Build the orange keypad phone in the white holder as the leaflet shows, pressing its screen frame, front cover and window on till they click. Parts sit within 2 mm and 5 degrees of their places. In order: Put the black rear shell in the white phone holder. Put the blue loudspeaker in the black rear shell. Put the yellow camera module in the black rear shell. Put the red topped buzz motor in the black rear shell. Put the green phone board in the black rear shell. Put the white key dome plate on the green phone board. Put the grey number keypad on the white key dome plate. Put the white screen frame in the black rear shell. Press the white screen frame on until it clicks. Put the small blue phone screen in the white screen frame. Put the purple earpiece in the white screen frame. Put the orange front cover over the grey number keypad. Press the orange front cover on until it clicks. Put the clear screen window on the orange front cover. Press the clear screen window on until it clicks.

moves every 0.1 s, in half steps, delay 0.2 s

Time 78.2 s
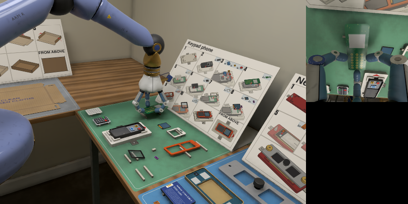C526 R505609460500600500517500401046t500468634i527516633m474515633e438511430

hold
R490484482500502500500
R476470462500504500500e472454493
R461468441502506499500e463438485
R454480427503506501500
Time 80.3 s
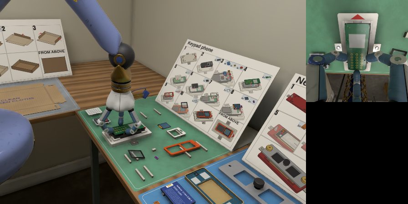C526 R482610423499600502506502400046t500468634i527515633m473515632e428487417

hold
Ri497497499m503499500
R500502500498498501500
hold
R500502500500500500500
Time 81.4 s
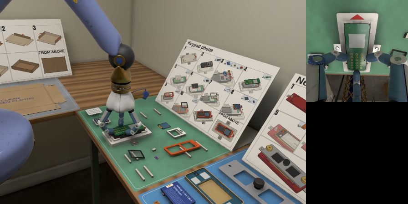C526 R483611423499600502506502400047t500467635i527515633m473515632e428488417

Rt500497503
hold
Rt500496502
Rt500496500i501501501
Rt500497499
Rt500498498i502501502
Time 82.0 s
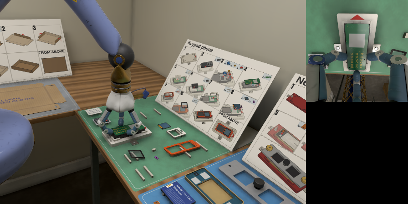C526 R483610423500600502506502400052t500466636i529517635m470516635e428487417

hold
R499502498t500501500
R499500498t500501502i503501502
R500498500
R500496500i503502502
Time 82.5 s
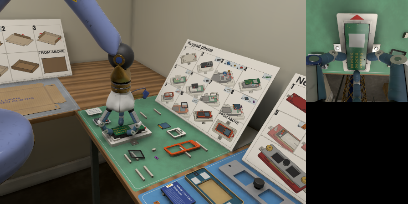C526 R483610423500600502506502400053t500465635i530516635m470516635e428487417

Rt500500501
Ri500501501m499501502
R500496500i499500500
R500492500t500499500
R500486500
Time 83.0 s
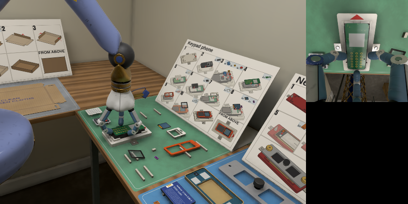C526 R483610423499600502506502400055t500465637i532518637m469517637e428487417

R500480500
R500478500
R498478501
R500478500
R500480500
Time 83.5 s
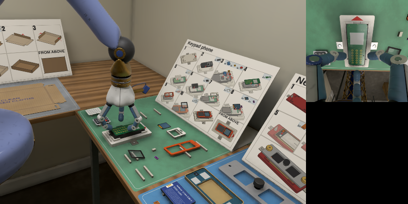C526 R483605423499600502506502400056t500464637i531518637m469517637e425484416

R500488500
R500496500
hold
hold
R503504501t500506495i495497495m505498495
R506508504t500512495i490494495m510495495
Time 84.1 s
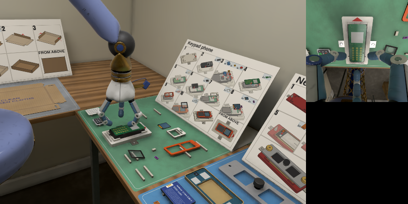C526 R483602423499600502506502400056t500464637i531518637m469517637e424483415

R508508506i490494496m510495496
R508508506t500507499i491495499m509495499
R508508506i493496500m509495500
R508508504t500502500m504497500
R508508504497500499500t500504500i495497500m504497500
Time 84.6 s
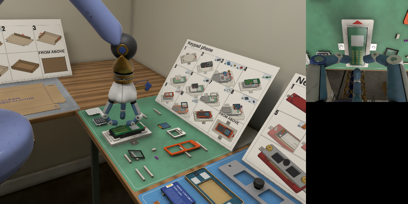C526 R485604424499600502506502400029t500476632i519511633m481511633e426485416

R508508506t500505500
R508508506m502499500
R508508504t500501500
R506508504t500502498i495498497m505497497
R506508506t500501500i500500499m501500500
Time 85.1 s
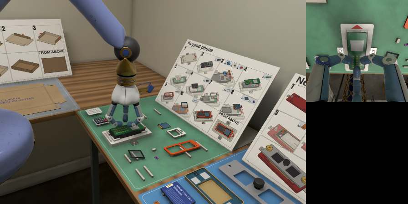C526 R486606425500600501506501400019t500481633i515508633m485508633e427488418

R508508506t500502499i497499498m503498498
R508510504t500501501i502501501m498501501
R505510503m498501501
R503510503
R503510501
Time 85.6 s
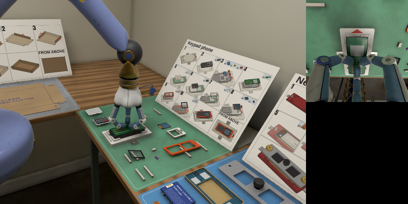C526 R488609427499600500506501400016t500483632i513508632m487508632e430490420

R502510499
R500508500
hold
hold
R497502499i501500501m499501501
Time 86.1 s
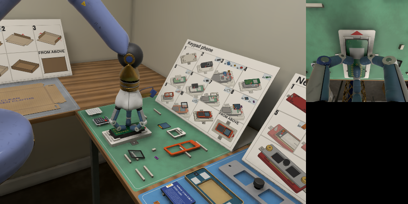C526 R489611427500600501506501400017t500483632i514508632m486508632e431491420

hold
R497502497
Ri501501501
R497504499m499501502
R498506501
R498508501i501501502
R498504501t500500501m498502502
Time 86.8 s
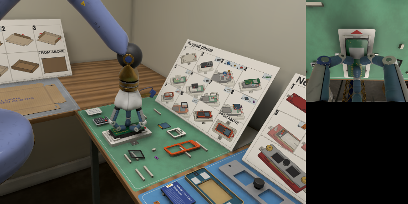C526 R488611427500600501506501400017t500483632i514508632m486508632e431491420

R498496501
R498488501i501502502m498502503
R499482498m499501501
R499476498i500500499m500499499
R500476500
R500478500t500500499m501499499
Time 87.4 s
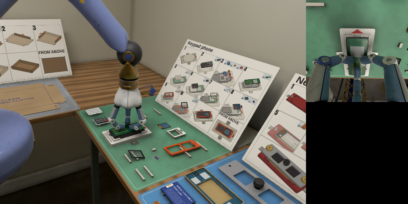C526 R488608427500600501506501400019t500483633i515510634m484510634e429489419

R500482500
hold
hold
hold
R500506500
